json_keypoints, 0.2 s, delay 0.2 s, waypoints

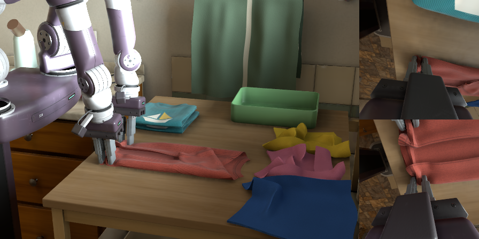R 320 -85 827, 0 18 -98, 100 0 0, 17. L 322 44 826, 0 -17 -99, 100 0 0, 16. Base. Camera 850 -1221 1383, -26 90 -34, 96 28 -1
{"right": {"points": [319.6, -106.2, 945.1, 301.6, -84.7, 827.0, 338.3, -84.6, 827.1]}, "left": {"points": [321.6, 64.5, 944.2, 339.4, 44.3, 825.9, 303.6, 44.2, 826.0]}, "base": [0.0, 0.0, 0.000]}

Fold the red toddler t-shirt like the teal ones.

{"right": {"points": [325.7, -106.1, 943.2, 312.1, -84.9, 825.0, 340.3, -84.9, 825.1]}, "left": {"points": [326.3, 63.9, 942.2, 340.3, 43.4, 823.9, 311.6, 43.5, 824.0]}, "base": [0.4, 0.4, 0.001]}
